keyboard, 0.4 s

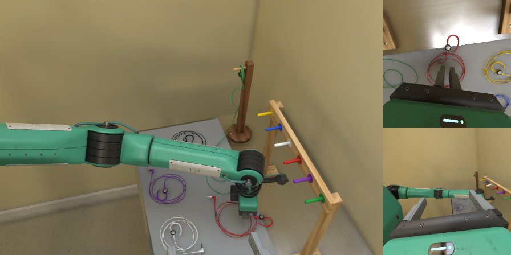R 36 483 228, -26 10 96, 96 12 25, 110. L 161 936 557, 5 100 -1, -6 -1 -100, 12. Camera 977, 0 72 69, 100 -1 0

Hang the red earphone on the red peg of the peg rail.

L> d8 f3 w1
